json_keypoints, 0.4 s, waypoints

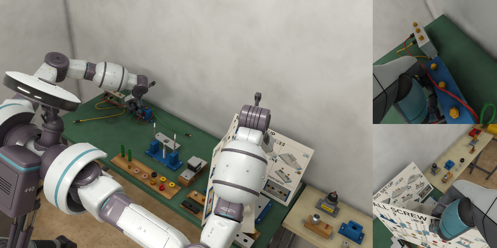R 514 -584 1286, 27 61 -75, 38 -78 -49, 0, tips 21 49 153, 29 65 153, 5 66 154. L 836 230 837, -1 -23 -97, -1 -97 23, 0, tips 22 -45 132, 27 -71 135, 9 -56 78. Base. Camera -432 -896 2150, 66 40 -63, 56 -83 6
{"right": {"points": [482.1, -656.3, 1376.1, 510.3, -575.8, 1291.0, 518.0, -591.4, 1281.1], "thumb": [21.1, 49.1, 152.7], "index": [29.3, 65.3, 153.1], "middle": [5.1, 66.5, 154.0]}, "left": {"points": [837.1, 258.4, 953.8, 836.0, 220.7, 839.4, 836.3, 240.2, 834.8], "thumb": [22.2, -44.9, 132.1], "index": [27.1, -70.6, 135.2], "middle": [8.6, -56.0, 78.4]}, "base": [0.0, 0.0, 0.000]}

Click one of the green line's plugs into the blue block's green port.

{"right": {"points": [484.7, -657.6, 1375.4, 512.6, -576.8, 1290.6, 520.2, -592.4, 1280.6], "thumb": [26.4, 91.1, 129.8], "index": [28.8, 39.2, 139.1], "middle": [6.8, 51.7, 146.1]}, "left": {"points": [847.5, 254.4, 954.1, 846.4, 216.7, 839.7, 846.8, 236.1, 835.1], "thumb": [27.8, -71.0, 116.3], "index": [33.1, -43.6, 117.3], "middle": [8.7, -56.0, 78.3]}}
